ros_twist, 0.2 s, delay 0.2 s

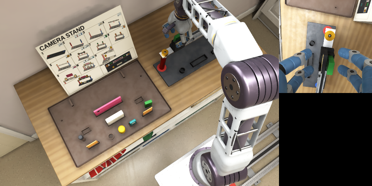R 798 -157 273, 1 0 -100, 98 18 1, 47, tips 18 -32 147, 18 31 146, -18 31 146, -18 -31 147. Camera 418 272 1097, 29 -19 -94, -54 -84 0

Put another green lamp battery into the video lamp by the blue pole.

twist: {linear: {x: -0.106, y: 0.201, z: -0.128}, angular: {x: -0.01, y: 0.00, z: 1.29}}
gripper: {position: 0.048}
thumb: {thumb_x: 0.000, thumb_y: 0.000, thumb_z: 0.000}
index: {index_x: 0.000, index_y: 0.000, index_z: 0.000}
middle: {middle_x: 0.000, middle_y: 0.000, middle_z: 0.000}
ring: {ring_x: 0.000, ring_y: 0.000, ring_z: 0.000}
